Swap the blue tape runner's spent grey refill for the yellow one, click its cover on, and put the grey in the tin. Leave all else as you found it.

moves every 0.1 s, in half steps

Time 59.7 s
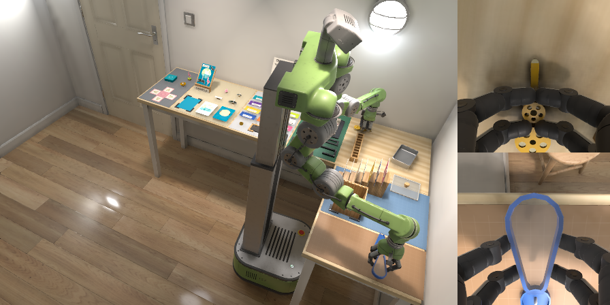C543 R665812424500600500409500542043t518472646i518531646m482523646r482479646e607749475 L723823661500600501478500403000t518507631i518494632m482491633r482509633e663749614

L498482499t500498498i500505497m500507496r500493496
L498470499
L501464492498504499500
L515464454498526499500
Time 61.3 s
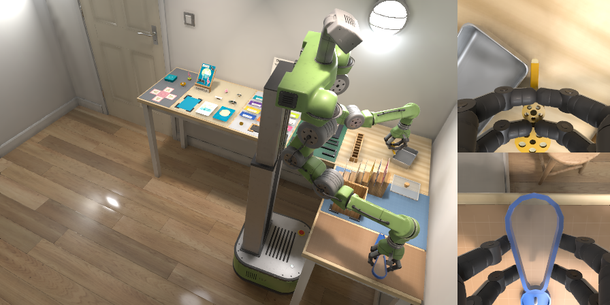C543 R665812424500600500409500542043t518472645i518531646m482523646r482479646e607749475 L739805594500600501401500513000t518508631i518495631m482491633r482509633e662748587

L501482392498572499500
L496480394497572501500
L492480392497572501500t500499499
L489480393498572499500
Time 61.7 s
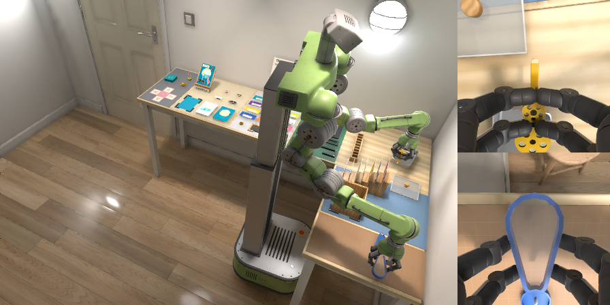C543 R665812424500600500409500542043t518472645i518531646m482523646r482479646e607749475 L739801572500600501421500561000t518508631i518495631m482491633r482509633e662748580

L487482394498572499500
L482486396499572502500
L479490397499572502500
L474496398500572500500i500502498
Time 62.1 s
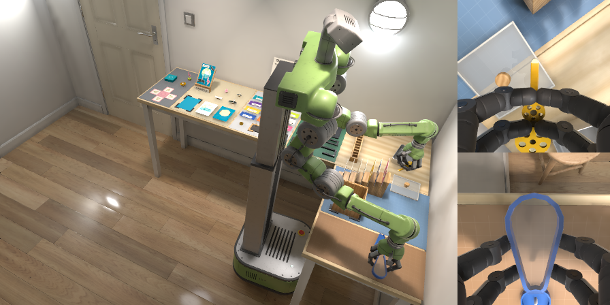C543 R665812424500600500409500542043t518472645i518531646m482523646r482479646e607749475 L736799550500600501462499593000t518508630i518495631m482491633r482509633e663747572

L470500398498572499500
L467504399497572501500
L464510402497572501500
L459512402498572499500
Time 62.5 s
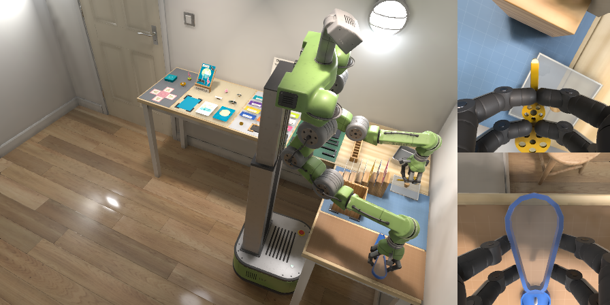C543 R665812424500600500409500542043t518472645i518531646m482523646r482479646e607749475 L729800528500600500513500599000t518508630i518495630m482491633r482509633e662748564

L455514402500572500500
L452512403500572500500
L448514404497572501500
L443514404497572501500
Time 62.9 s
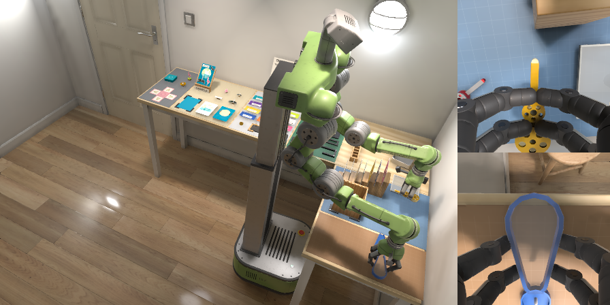C543 R665812424500600500409500542043t518472645i518531646m482523646r482479646e607749475 L720803508500600501561500579000t518508630i518495630m482491633r482509633e660749556

L441514405498572499500
L438514406498572499500
L435516409500574500500
L430516409499574502500
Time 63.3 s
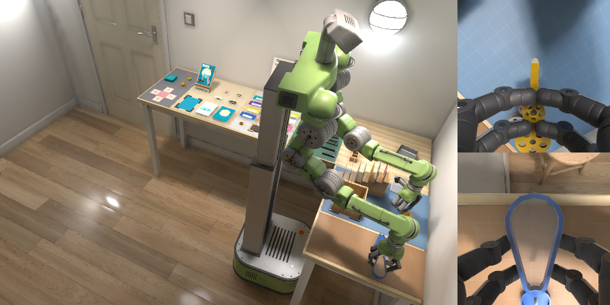C543 R665812424500600500409500542043t518472645i518531646m482523646r482479646e607749475 L707806488500600501592500538000t518508630i518495630m482491633r482509633e657749546

L426516409497572501500
L423514410497572501500
L421516411498570499500
L419514415498570499500
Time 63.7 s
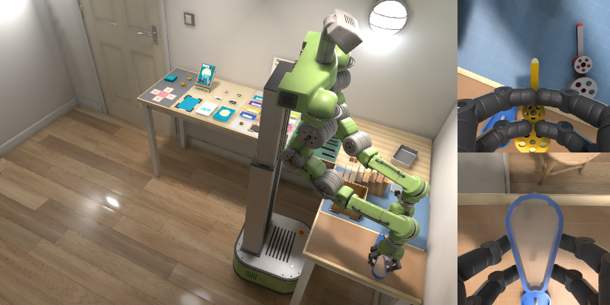C543 R665812424500600500409500542043t518472645i518531646m482523646r482479646e607749475 L692810469500600501599500488000t518508630i518495630m482491633r482509633e652747535

L422516423498564499500
L449516452497542501500
L481516483
hold
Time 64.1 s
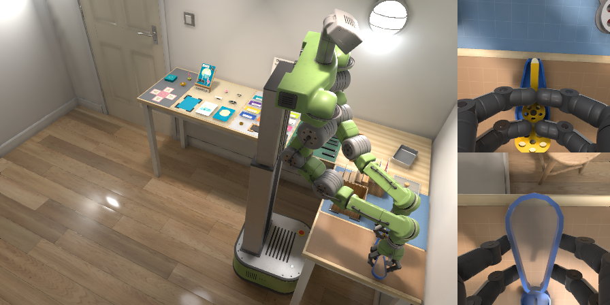C543 R665812424500600500409500542043t518472645i518531646m482523646r482479646e607749475 L681814457500600501591500457000t518508630i518495630m482491633r482509633e649745528

L502502505
hold
hold
hold
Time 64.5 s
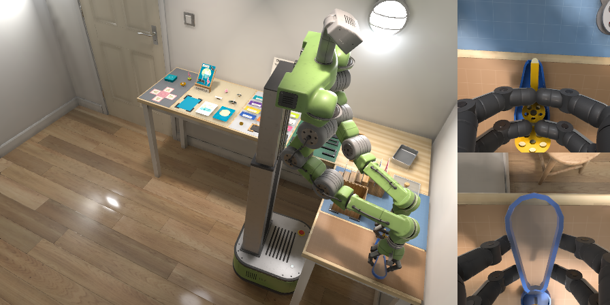C543 R665812424500600500409500542043t518472645i518531646m482523646r482479646e607749475 L681814458500600500591500458000t518508630i518495630m482491633r482509633e649745528

hold
L500498504
L499498506
hold
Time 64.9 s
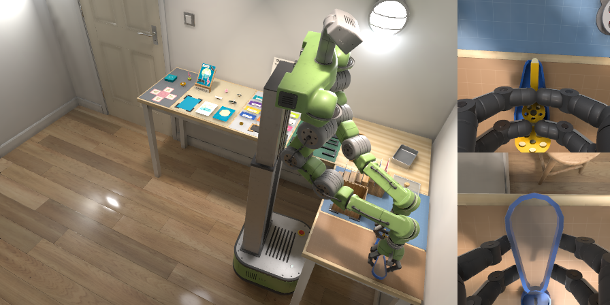C543 R665812424500600500409500542043t518472645i518531646m482523646r482479646e607749475 L681814458500600500591500458000t518508630i518495630m482491633r482509633e649746528

hold
hold
L498514506
L498528506
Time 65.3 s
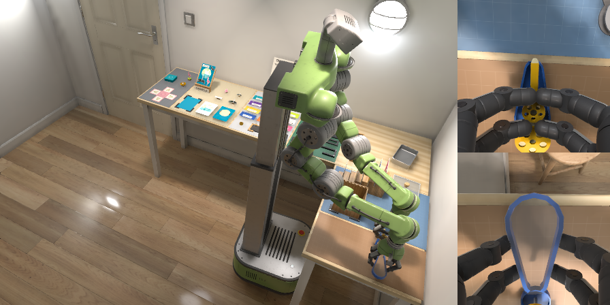C543 R665812424500600500409500542043t518472645i518531646m482523646r482479646e607749475 L681816458500600500591500458000t518508630i518495630m482491633r482509633e649746528

L498530506500502500500
L498520504
L499516502
L499516502
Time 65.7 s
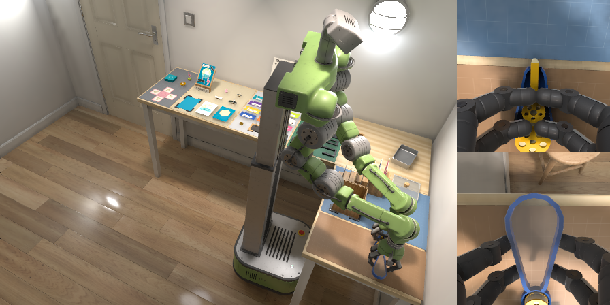C543 R665812424500600500409500542043t518472645i518531646m482523646r482479646e607749475 L681821458500600500590500457000t518508630i518495630m482491633r482509633e649747528

hold
hold
L498500504
hold
hold
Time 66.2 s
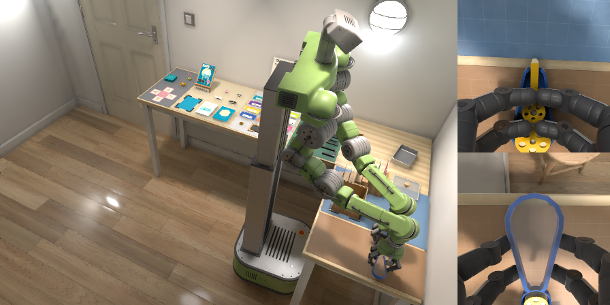C543 R665812424500600500409500542043t518472645i518531646m482523646r482479646e607749475 L681822458500600500590500457000t518508630i518495630m482491633r482509633e649747528

hold
Lt500503500i500498500m500502497r500498497
Lt500509501i500489501m500494498r500506498
Lt500513501i500484501m500489498r500511498
Lt500511500i500485500m500488499r500512499
Li500491500
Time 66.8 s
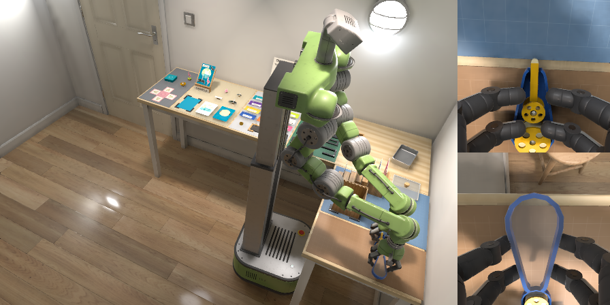C543 R665812424500600500409500542043t518472645i518531646m482523646r482479646e607749475 L681822458500600500590500457022t518520631i518482631m482483631r482517631e649747528

Lt500502500m500496500r500504500
hold
L499494502t500499500i500501500
L499482502
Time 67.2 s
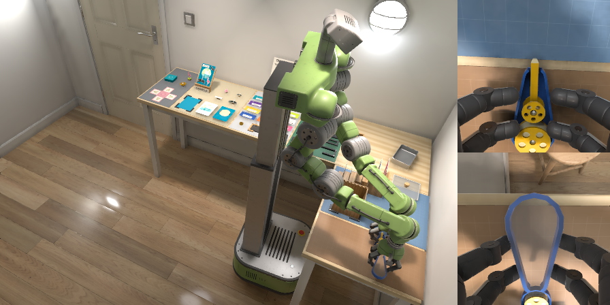C543 R665812424500600500409500542043t518472645i518531646m482523646r482479646e607749475 L681822458500600500590500457027t518522631i518479631m482479631r482521631e649747528

L499470502
L498464504
L504464506500496500500
L527476523500484500500i500499500
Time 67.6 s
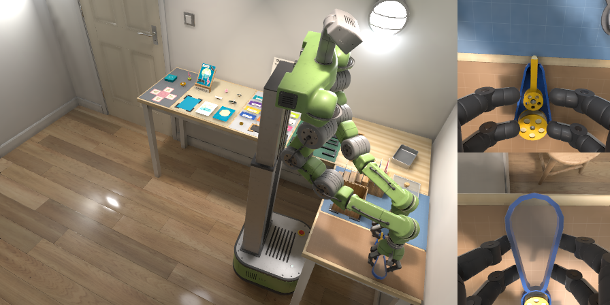C543 R665812424500600500409500542043t518472645i518531646m482523646r482479646e607749475 L681816459500600500591500458026t518521631i518480631m482479631r482521631e649746529

R502498510 L554490541500472500500
R520496545 L570500554502466501500
R538494584 L572500555500464500500
R546494605 L572498555500462500500
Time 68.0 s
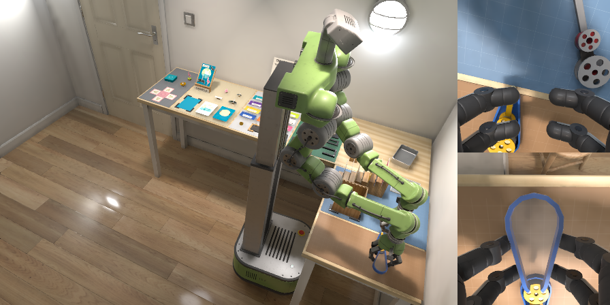C543 R669811432500600500409500542043t518472645i518531646m482523646r482479646e607749478 L694815468500600500598500479027t518521631i518479631m482479631r482521631e654747534

R547494608 L569498556501462498500
R548494606 L570498554501464498500
R544496600 L564500549500466500500
R529508565 L541498531500478500500
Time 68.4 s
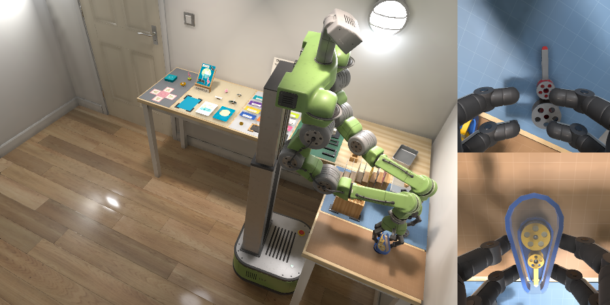C543 R679810453500600499409500542043t518472645i518531646m482523646r482479646e608750484 L709815478499600500600501505027t518521631i518479631m482479631r482521631e660747539

R510518526 L516498513
R498516504
hold
L496498500
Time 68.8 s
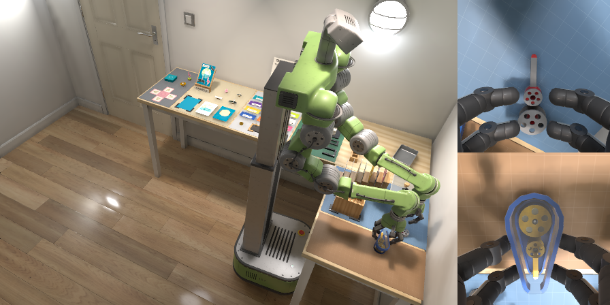C543 R680814457500600500409500542043t518472645i518531646m482523646r482479646e608752484 L711815480500600500600500509027t518521631i518479631m482479631r482521631e661747539

hold
R501500503
R503512508
R504524511
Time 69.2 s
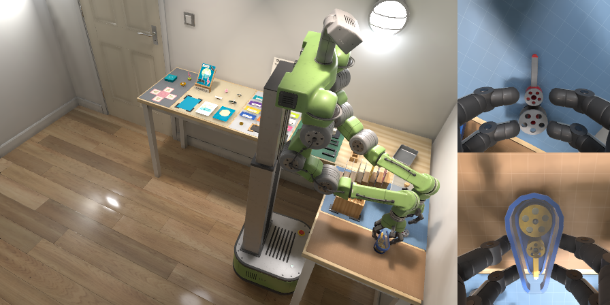C543 R681814457500600500409500542043t518472645i518531646m482523646r482479646e608752484 L711815480500600500600500509027t518521631i518479631m482479631r482521631e661747539

R501526509
R499520506
R498514504
R499514502
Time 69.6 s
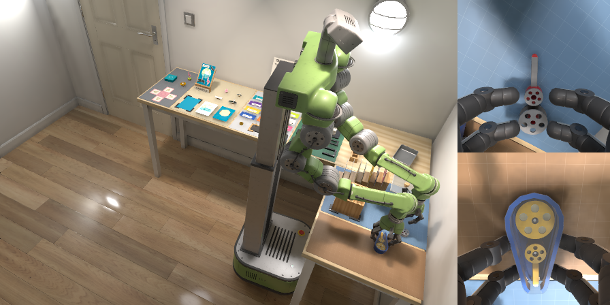C543 R681819458500600500409500542043t518472645i518531646m482523646r482479646e608754485 L711815480500600500600500509027t518521631i518479631m482479631r482521631e661747539

R499516502
R497518501
R497520501
R497526501
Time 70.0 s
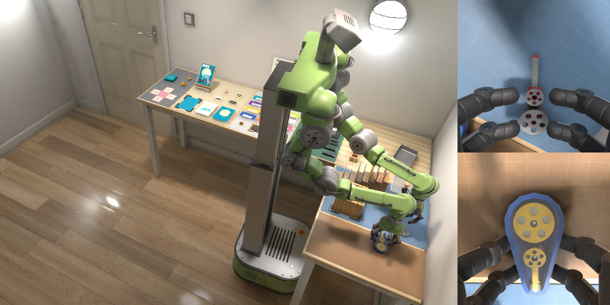C543 R682821458501600500409501542043t518472645i518531646m482523646r482479646e609755484 L711815480500600500600500509027t518521631i518479631m482479631r482521631e661747539

R497526501t500531487i500454478r500543474
hold
R496518500
R496508500
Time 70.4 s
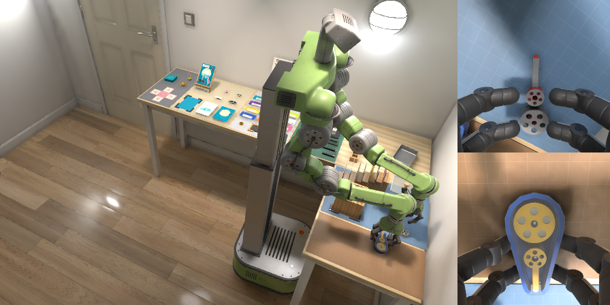C543 R682821458501600500409501542043t518472645i518531645m482524646r482479645e609755484 L710815480500600500600500509027t518521631i518479631m482479631r482521631e662747539

R496496500
R495486502
R497486503
R497490503
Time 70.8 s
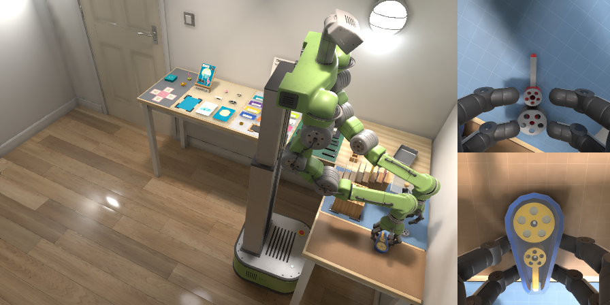C543 R682819458500600500409500542043t518472645i518531646m482524646r482479646e608754485 L711815480500600500600500509027t518521631i518479631m482479631r482521631e661747539

R497496503
hold
hold
hold
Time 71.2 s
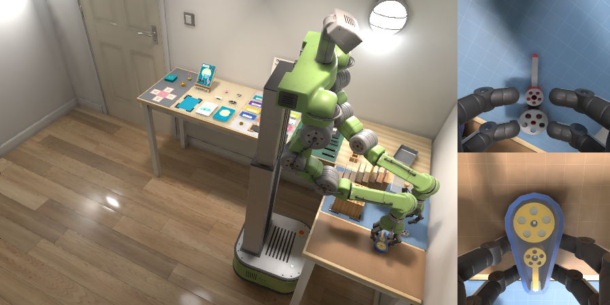C543 R681819458500600500409500542043t518472645i518531646m482524646r482479646e608754485 L711815480500600500600500509027t518521631i518479631m482479631r482521631e661747539

R499504502 L501518503
R497508501 L500534504
R497506501 L498536506
L498522504
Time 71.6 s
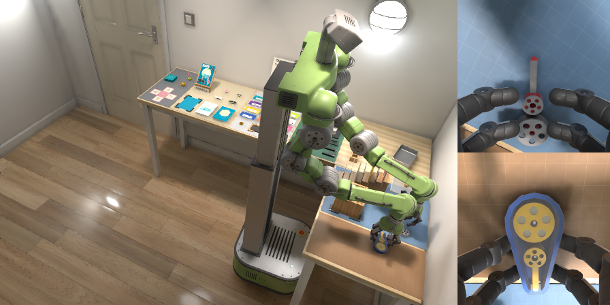C543 R681820458500600500409500542043t518472645i518531646m482524646r482479646e608754485 L711820480499600500600500509027t518521631i518479631m482479631r482521631e662748539

R499498502 L499516502
L497514501
L497510501
hold
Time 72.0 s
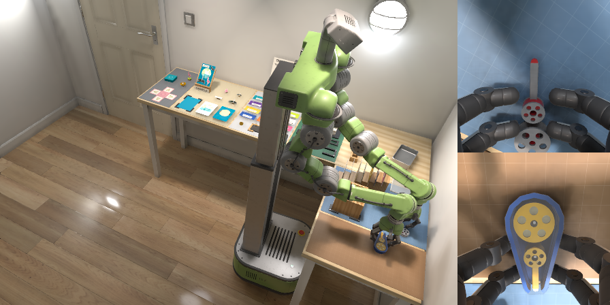C543 R681820458500600500409500542043t518472645i518531646m482524646r482479646e608754485 L711823480500600500600500509027t518521631i518479631m482479631r482521631e662748538

hold
L498498504
Rt500524491i500464486m500465483r500534483 Lt500497500i500503500m500503500r500497500
Rt500508498i500487497m500487496r500513496 Lt500495500i500505500m500505500r500495500
Rt500499500i500500501m500500501r500500501 Li500505500r500495500
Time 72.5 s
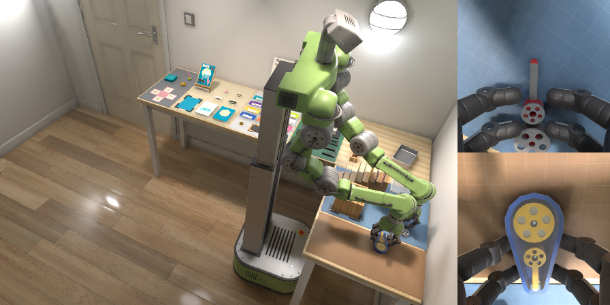C543 R681820458500600500409500542045t518471645i518532646m482524646r482478646e608754485 L711824480500600500600500509020t518518631i518482631m482482631r482518631e662748539

Rt500499500i500501500m500501500r500499500 Lt500497500i500505500m500505500r500495500
Rt500499500i500501500m500501500r500499500 Lt500497500i500505500m500505500r500495500
R499500502t500499499i500501499m500501499r500499499 Li500505500m500505500r500495500
Rt500495500i500505500m500506500r500494500 Lt500497500i500505500m500505500r500495500
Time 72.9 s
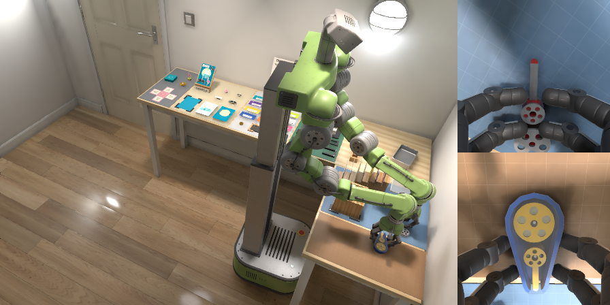C543 R681820458500600500409500542050t518469645i518534646m482527646r482476646e608754484 L711824480500600500600500509011t518514631i518487631m482487631r482513631e662748539

Rt500488501i500511500m500515500r500482500 Lt500497500i500505500m500505500r500495500
Rt500491501i500509500r500484500 Lt500496500i500505500m500505500r500495500
Rt500496501i500504500m500509500r500489500 Lt500496500i500505500m500505500r500495500
Ri500499500m500503500 Lt500496500i500505500m500505500r500494500
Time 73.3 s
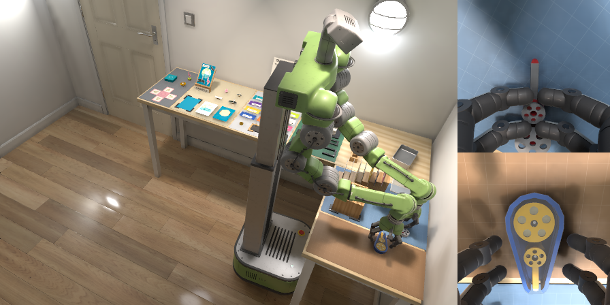C543 R681820458500600500409500542067t518460646i518543646m482540646r482461646e608754485 L711823480500600500600500509003t518511631i518492631m482490631r482509631e662748539

Ri500497500 Lt500496500m500506499
R499496502 L498500504t500495500
R499482502 L497492503t500500499m500503498r500497498
R499466502 L498482504t500498498i500505497m500507496r500493496
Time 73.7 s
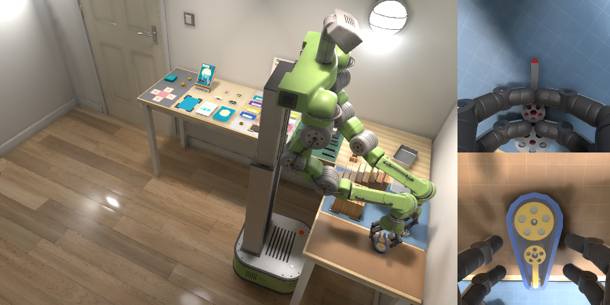C543 R681818458500600500409500542064t518460647i518540646m482540647r482460646e608754485 L711822480500600500600500509000t518508631i518494631m482491633r482509633e662748539

R499456502 L499468502
R502456501 L501462507500496500500
R516458487 L514460539500476500500i500504498r500493496
R534462471 L528460575500456500500
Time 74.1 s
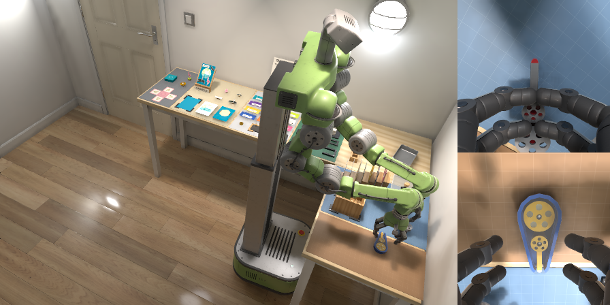C543 R683810456500600500409500542064t518460647i518540646m482540647r482460646e610751484 L713815485500600500598500519000t518508630i518495631m482491633r482509633e661748541

R544460463 L538462595500444500500
R543464466 L541462598500442500500
R527476479e533476484 L540462600502440501500e503502528
L538462599502440501500
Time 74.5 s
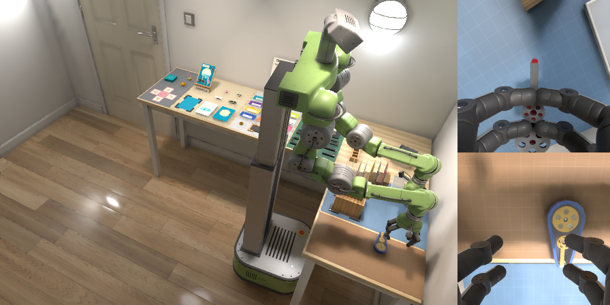C543 R691804450500600500409500542064t518460647i518540646m482540647r482460646e619746479 L721807504500600500582500557000t518508631i518495631m482491633r482509633e661750552

L536468598500440500500t500498499i500503498
R497498503 L537474601500440500500
L539478602502440501500
L540482600502440501500
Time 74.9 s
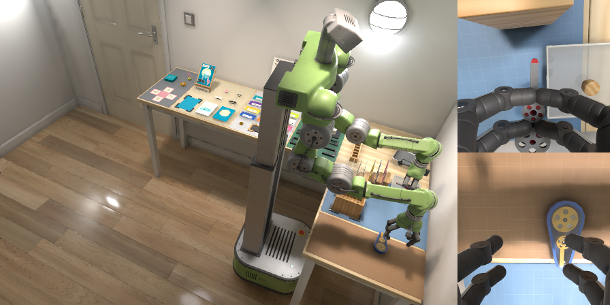C543 R691804450500600500409500542064t518460647i518540646m482540647r482460646e619746479 L729802525500600500551500586000t518508631i518495631m482491633r482509633e662749562

L540490600502440501500
L540494600500440500500t500499499
L538500599500440500500
L538504599503440499500
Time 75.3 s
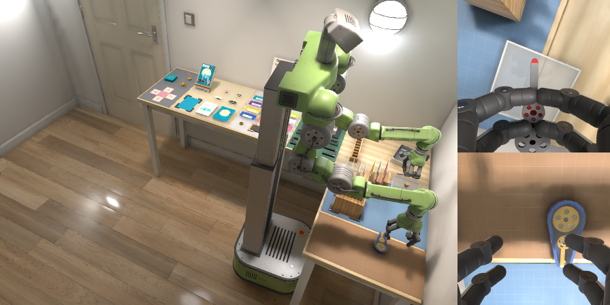C543 R691804450500600500409500542064t518460647i518540646m482540647r482460646e619746479 L738802545499600499510501600000t518508630i518496630m482491633r482509633e665748569

L538508599503440499500
L538514599501440498500i500502498
L538516599501440498500
L539516597500442500500
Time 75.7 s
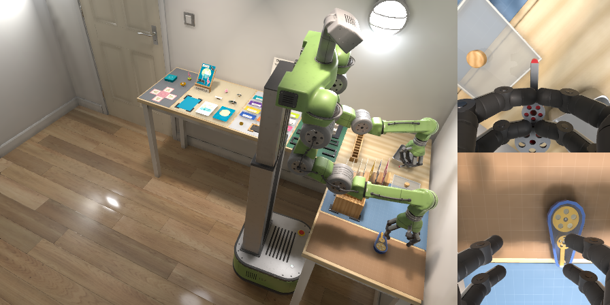C543 R691804450500600500409500542064t518460647i518540646m482540647r482460646e619746479 L746805566500600500467500594000t518508630i518495630m482491633r482509633e669746576

L538518599500442500500e535496535
L538516599501440498500e537494536
L538516599503440499500
L535512591503444499500
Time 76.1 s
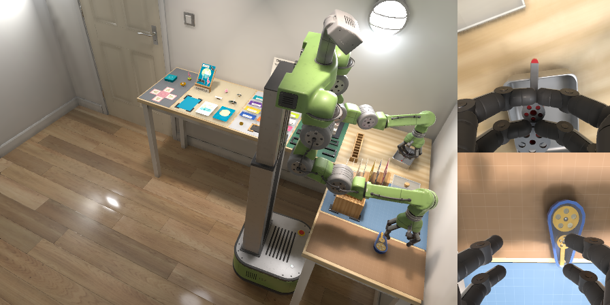C543 R691804450500600500409500542064t518460647i518540646m482540647r482460646e619746479 L755808586499600500431500572000t518508630i518495630m482491633r482509633e676744584

L521508557501464498500
L507502520501486498500
hold
hold
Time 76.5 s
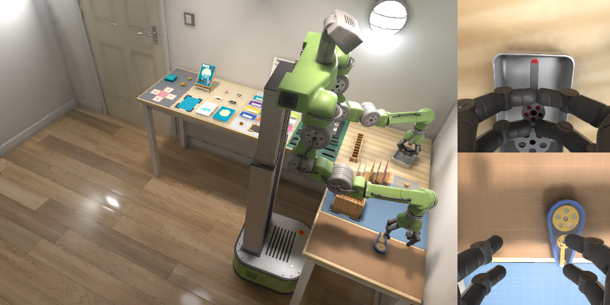C543 R691804450500600500409500542064t518460647i518540646m482540647r482460646e619746479 L757809591500600500423500564000t518508630i518495630m482491633r482509633e680743587

hold
hold
R498500499
R499500497 L497498497
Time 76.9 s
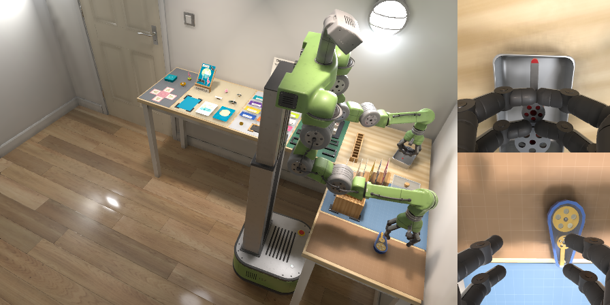C543 R691804450500600500409500542064t518460647i518540646m482540647r482460646e619746479 L757809591500600500423500564000t518508630i518495630m482491633r482509633e679743587

hold
hold
hold
L510512513494500504500
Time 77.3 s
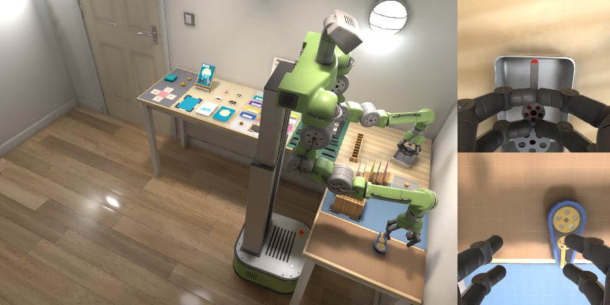C543 R691804450500600500409500542064t518460647i518540646m482540647r482460646e619746479 L757810591500600500424500564000t518508630i518495630m482491633r482509633e679743587

L521526527487500510500
L521530527487500510500
L514528519492500508500
L503524508497500503500
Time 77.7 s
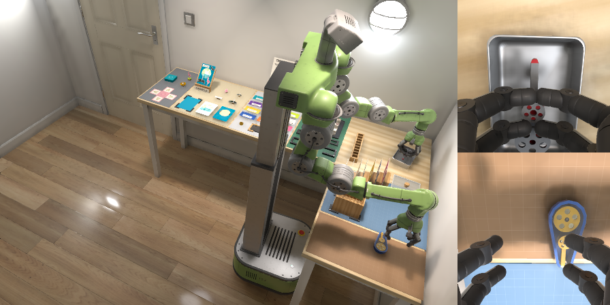C543 R691804450500600500409500542064t518460647i518540646m482540647r482460646e619746479 L761816595492599492424499564000t518508630i518495630m482491633r482509633e689738591

L499520502
L494520498
L496516498
L496510498
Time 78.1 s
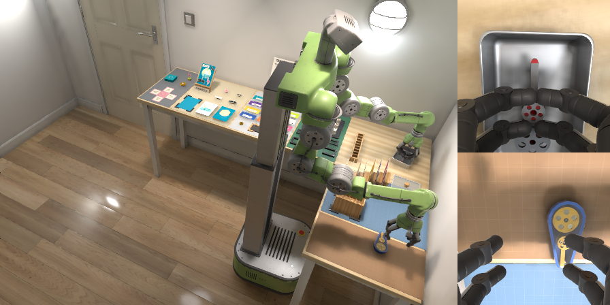C543 R691804450500600500409500542064t518460647i518540646m482540647r482460646e619746479 L761820595493599492424500564000t518508630i518495630m482491633r482509633e690738592

hold
hold
hold
hold
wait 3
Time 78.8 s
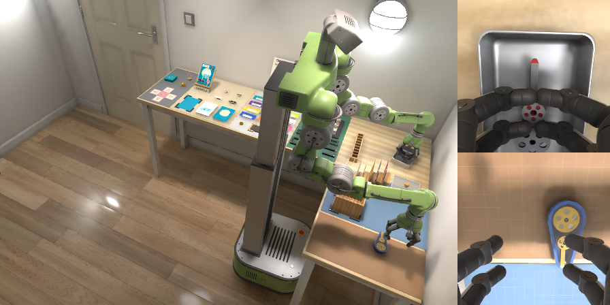C543 R691804450500600500409500542064t518460647i518540646m482540647r482460646e619746479 L761821595493599492424500564000t518508630i518495630m482491633r482509633e690739592

hold
L496496500t500500499i500501499m500506496r500494496
Lt500505500i500494500m500500497r500500497
Lt500510501i500488501m500494498r500507498
Lt500510501i500486501m500491499r500509499
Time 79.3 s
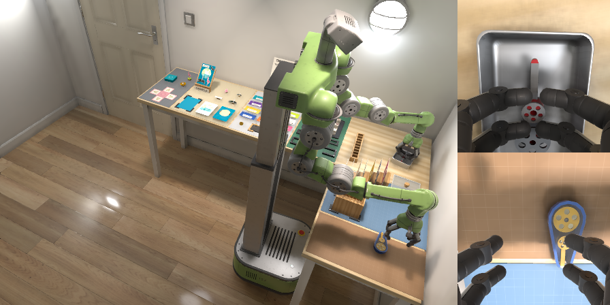C543 R691804450500600500409500542064t518460647i518540646m482540647r482460646e619746479 L760821596493599492423500564011t518515631i518488630m482488630r482511631e690739592

Li500490501m500491500r500509500
L498498499t500502500i500495500m500495500r500505500
hold
hold
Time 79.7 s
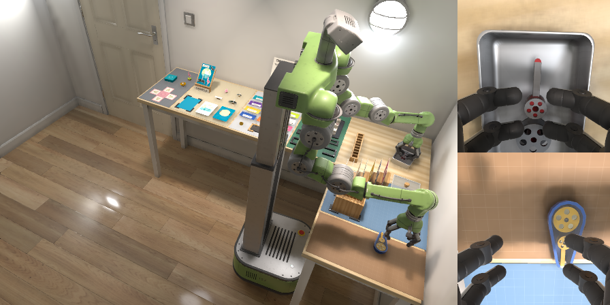C543 R691804450500600500409500542064t518460647i518540646m482540647r482460646e619746479 L761820596493599492424500564022t518519631i518481631m482483630r482517630e690739592

L496490498t500499500i500501500
L496476498
L496462498501500498500
L496452498503500497500
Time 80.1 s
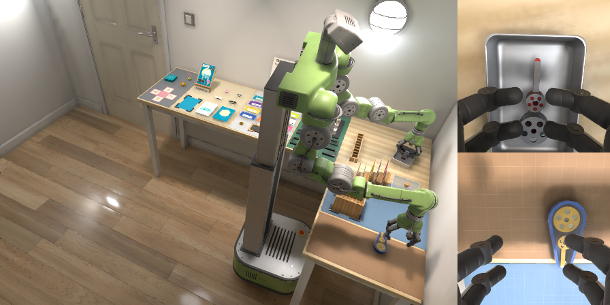C543 R691804450500600500409500542064t518460647i518540646m482540647r482460646e619746479 L761815595494600492423500564020t518518631i518482631m482482630r482518630e689738592

L496438498507500494500
L496420498513500490500
L494428498513500490500
L496460498
